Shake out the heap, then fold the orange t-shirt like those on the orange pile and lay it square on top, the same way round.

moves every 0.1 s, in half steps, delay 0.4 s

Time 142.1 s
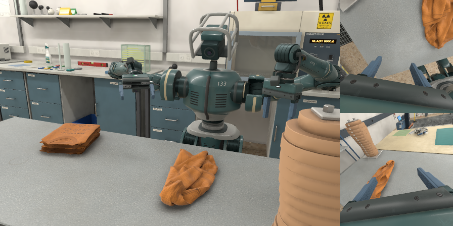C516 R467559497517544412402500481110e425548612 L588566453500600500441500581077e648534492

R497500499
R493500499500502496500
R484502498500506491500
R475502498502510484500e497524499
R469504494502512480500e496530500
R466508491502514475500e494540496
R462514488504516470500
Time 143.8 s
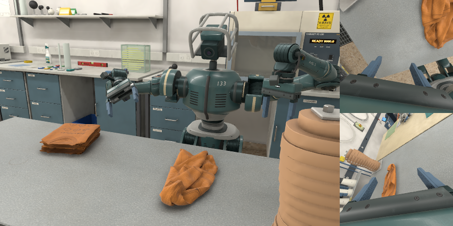C516 R454569488523545414417555506110e421576601 L588566454500600500441500581077e648534492

R615530448533486486500e527494377
R622526455535486496500e532474379
R622522464534488507500e541458379
R617520473532490514500e547444388
R608522481529492522500e554438398
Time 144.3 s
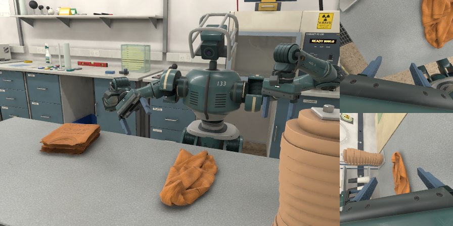C516 R472580473543555428436575519110e424585573 L588566454500600500441500581077e648534492

R593520488526496530500e558426409
R577518492522500536500e563422420
R559514494517504538500e565420434
R541512495511508541500e566418447
R525508493507512541500e567422458
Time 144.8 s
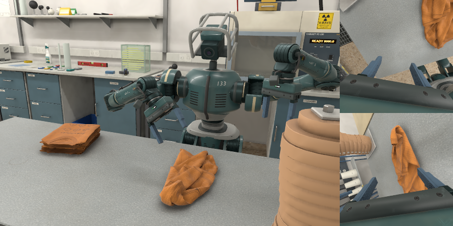C516 R503586464544576452429562534110e435574543 L588566454500600500441500581077e648534492

R514500492504514540500e563424470
R506496493501514537500e560434478
R499492494497512534500e555442485
R495490493496512530500e548452490
R492488492495512524500e541460493
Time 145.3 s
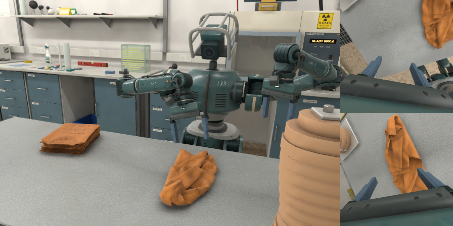C516 R518590462512592463415529545110e452553526 L588566454500600500441500581077e648534492

R493488494495510519500e531470497
R496490495497506512500e522480499
R497496499499502507500
R497498499499500503500
hold
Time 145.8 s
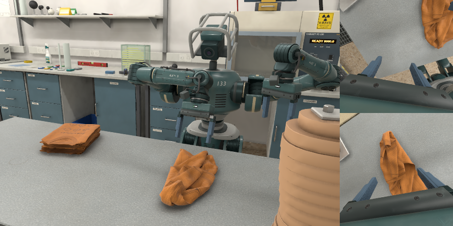C516 R517588460480591462416504555110e466538522 L588566454500600500441500581077e648534492

R500500500
hold
R501502497500500500489
R499510492505502502500
R498520486510504502479
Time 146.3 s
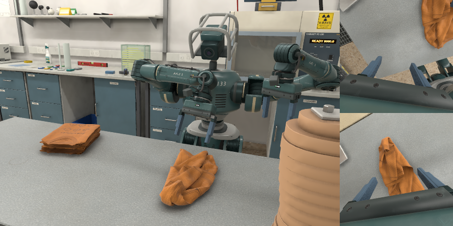C516 R516586459473588461418500557110e469536522 L588566454500600500441500581077e648534492

R499526477514506503500
R499530472517506504485
R497534469519508505500
R496538467521508504486
R496540465521508504500
R496540467519508505486
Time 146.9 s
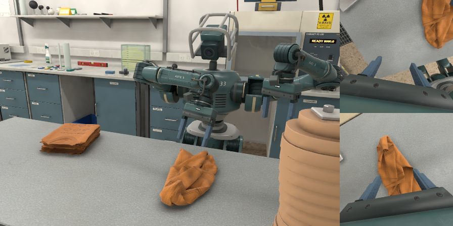C516 R516590456471590468419495559088e473538520 L588566454500600500441500581077e648534492

R497540469517508504500
R497538473514506503486
R497534477510504502500
R495532485505502502500
R495532489
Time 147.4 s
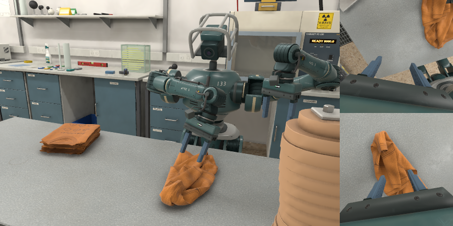C516 R515600448466593488424481562056e488547514 L588566454500600500441500581077e648534492

R492530492
R491530495
R488530499
R487528499
R487524501
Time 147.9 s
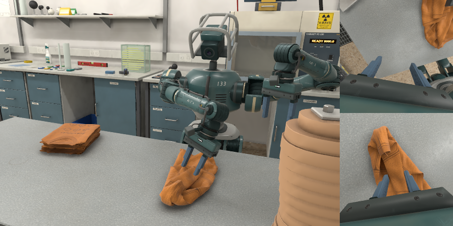C516 R514609443464593497427474563042e500556512 L588566454500600500441500581077e648534492

R489520500
R494514501
R497508499
hold
hold
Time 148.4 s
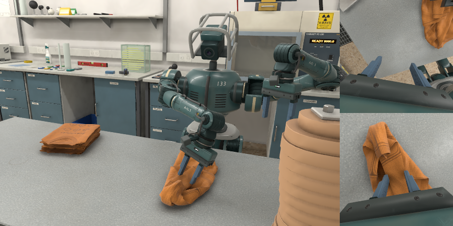C516 R511616442464593496427474563042e498560511 L588566454500600500441500581077e648534492

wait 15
R498500501500502500493
R497500503500502500490
R495500504500500500490e493492499
R495500504500498500490e495490498
R495500502e496494500 Le499496498
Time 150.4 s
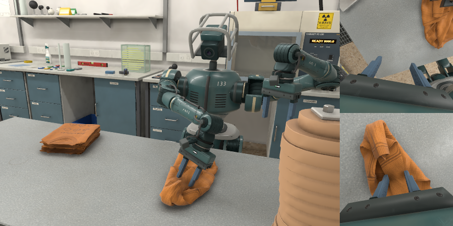C516 R511618442464593496427474563042e497561511 L588566454500600500441500581077e648534492

R495500502500500500492
R495500504
R496504506500500500495
hold
R496500502500500500497
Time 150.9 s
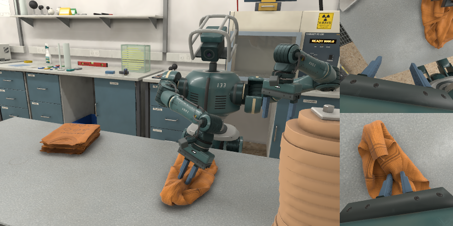C516 R510618443464593496427474563022e495559511 L588566454500600500441500581077e647535492

R496500502
hold
hold
hold
R501500502502500499490
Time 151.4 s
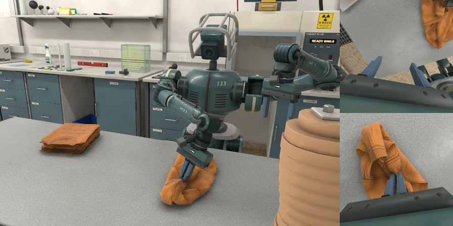C516 R509618444464593496427474563005e493559511 L588566454500600500441500581077e648534492

hold
hold
hold
hold
hold
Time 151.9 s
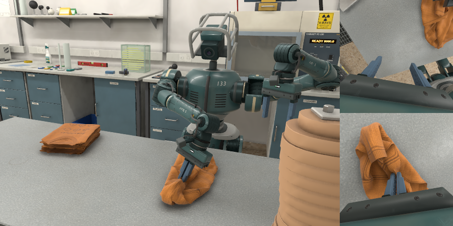C516 R508618444464593497427474563004e492558511 L588566454500600500441500581077e648534492

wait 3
R496490500497496499500
R493478499492492497500
R488468499488490492500
R489462500487488490500
R489460500489486490500
R489460500490486491500
R492466501490488491500
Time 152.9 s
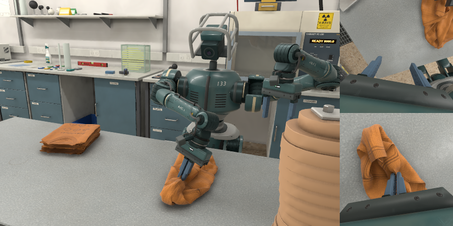C516 R508616444465594494425476561004e489557512 L588566454500600500441500581077e648534492

R494474501491492495500
R496486500497496497500
R500496500
R500500500
hold
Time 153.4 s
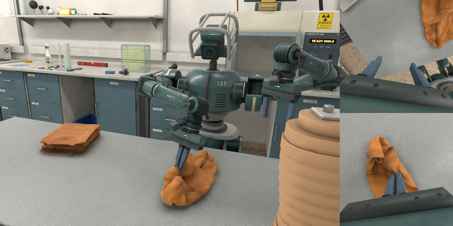C516 R505606444475595480417489554004e475550516 L588566454500600500441500581077e648534492

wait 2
R486498504497492499500 L487508495499498503496
R473494508497484497500 L472516490497494503492
R458490509495478493500e440490526 L457524486495490504500
R453490512495474493500 L450528485494490507488
R450488515495470493500 L444532483493488509500
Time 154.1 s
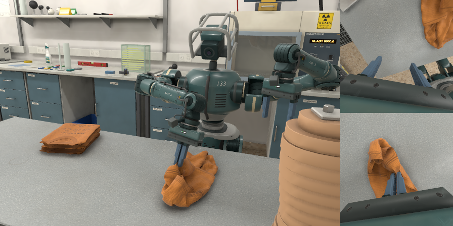C516 R505605444476595478416491553004e473549516 L588566454500600500441500581077e648534492

R450490515496468495500 L441534480493488509495
R455492511496470495500 L439534481492488508500
R460496509496470495500 L441534480492488508496
R468498507498472496500 L440536483492488508500e467498484
R474502505497472499500 L437538482494486507496
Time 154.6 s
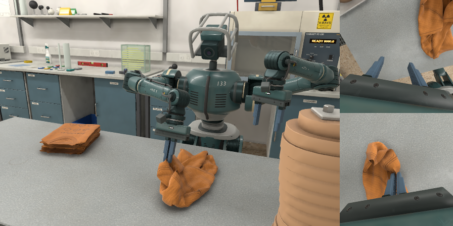C516 R494602447485594470406497535004e458548524 L577572450495600495435500576065e643535489

R477504503497472499500 L434542483494486507500
R477508503497470499500 L431546482493484505495
R479508503497470499500e479508518 L431546482493484505500
R481510502498472501500 L431544482493486505496
R485508500498474501500 L436542484493488505500
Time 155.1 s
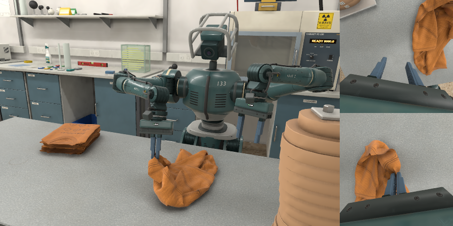C516 R485601449497594465400500509004e446550532 L561581445490599488426500568052e634535484

R485510500498478501500 L443538485493488505495
R487506499498482501500 L455530487495490504500
R491504500498486501500 L466522491497494503500
R496502500 L481512497
L495504498498498501500
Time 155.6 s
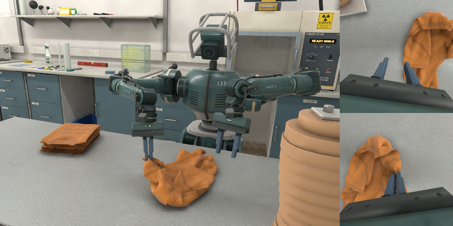C516 R480604450507593464401501483004e441553536 L543593441488597481418501557043e620538478

Le499492503
L500500500
hold
hold
hold
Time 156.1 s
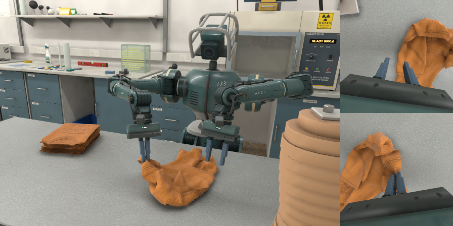C516 R477605450510593463403500474004e439555538 L536598439487597478415500553038e613540476

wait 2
L497508499505500507500
L495520498509500516500
L491530495514500522500
L489534494516500526497
L489536494516500528500
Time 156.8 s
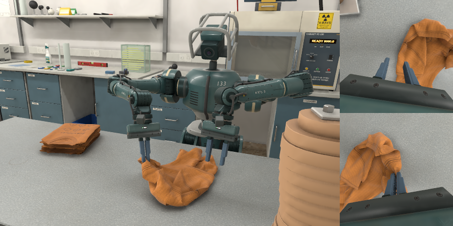C516 R478605450510593463403500474004e439555537 L536598439487597478415500552038e613539477

L489538494516500526500
L489536494513502520500
L489534494508502514500
L489532496503500507500
L488532499
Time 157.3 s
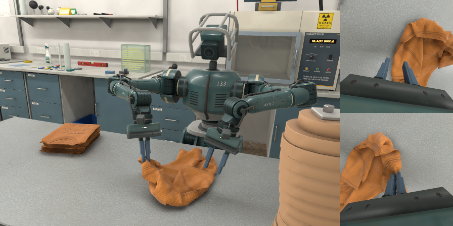C516 R478605450510593463403500474004e439555537 L533607437466594491417475551035e620551475

L487530499e485510496
L487528499e483504496
L488522499
L491518500
R500498500500498500500 L494510501
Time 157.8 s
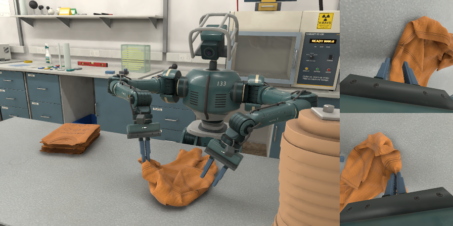C516 R478605450510593463403500474004e439555537 L531615436458591496420465550035e619557474

hold
hold
hold
hold
L500500500499500498500
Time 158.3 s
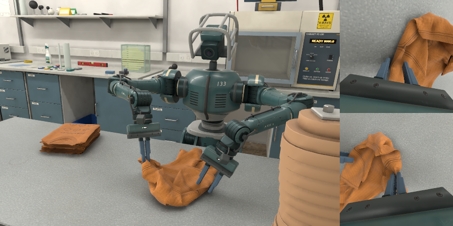C516 R478605450510593463404500474004e439555537 L528620436458591496420465550035e616558473

L502502499494500492500
L501506497490500482500
L500508500489500479500
L498506501488500481500
L500504500493500488500
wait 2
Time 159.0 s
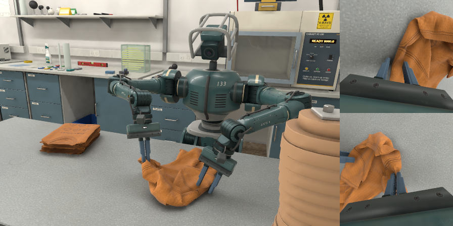C516 R478605450510593464404500473004e439555537 L528621436466593491418474551035e614557473

L500500500500500500494
hold
L500502500500500500494
L502502499
L502502499500500500494
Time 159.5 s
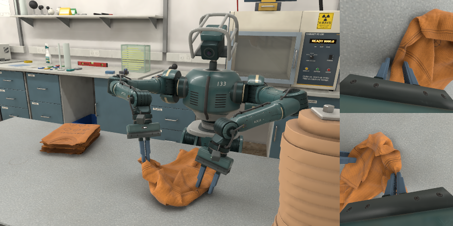C516 R478605450510593464404500473004e439555537 L528622436472595487416483552034e610555473

L504500498
L504500498500500500494
L504500498
L504500498500500500497
hold
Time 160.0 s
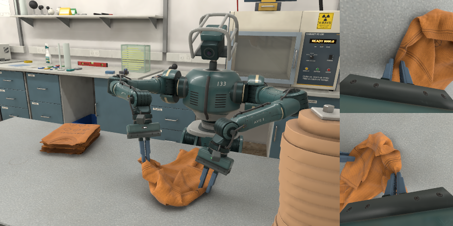C516 R478605450510593464404500473004e439555537 L528622436472595487416483552017e610555473

L502500499500500500497
hold
L502500499
hold
hold
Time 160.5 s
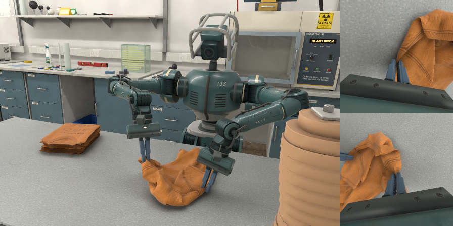C516 R478605450510593464404500473004e439555537 L529622435472595487416483552003e611555473

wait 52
L504492498497504499500
L505482498495510498500
L508472494491516495500
L510470493491518493500
L510464493489520494500
L510462493489522494500e506476504
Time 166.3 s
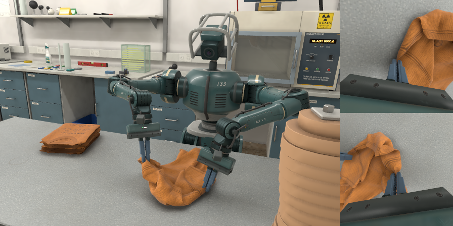C516 R477605450510593464404500473004e439555537 L530621435473595487417484554003e611555473

L510464493490522491500
L509468496491520493500
L507476497491516495500
L507480495494510496500
L503490497497506497500
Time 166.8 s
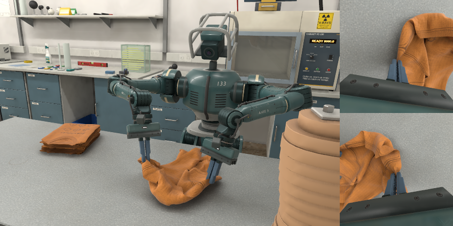C516 R478605450510593464404500473004e439555537 L532612433475595482428493569003e613550474

L502496499
hold
hold
hold
hold
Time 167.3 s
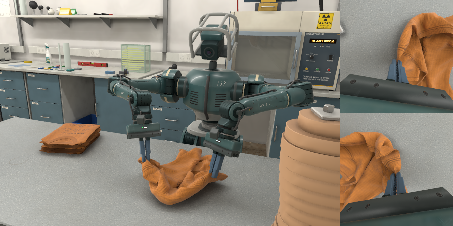C516 R477605450510593464404500473004e439555537 L534607432477595480435500576003e614547475

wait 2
R499492503497496499500 L501492502499506503500
R499482507497490499500 L503480503495512504500
R496474511496486500500 L507470501493516505500
R496470511494484501500 L507466501494520507500
R494466511492482501500 L508462503492522508500
R495462513491480500500 L509458505491524508500
R494458516491480500500 L511454504491526508500e531488511
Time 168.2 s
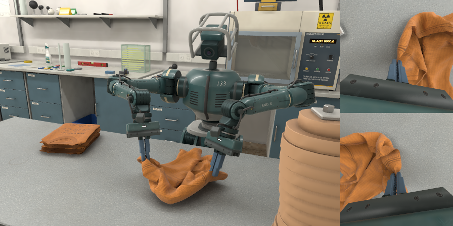C516 R477603451512592463404500471004e439555539 L534605433474594480438500579003e616547475

R494458516491478500500 L511454504492526508500
R495456518492478501500e486488523 L511452506491526508500
R495454519492478501500e488484523 L510450509491526510500
R497452519491478500500 L511448510493526509500
R500454520493480499500 L511448510494524507500
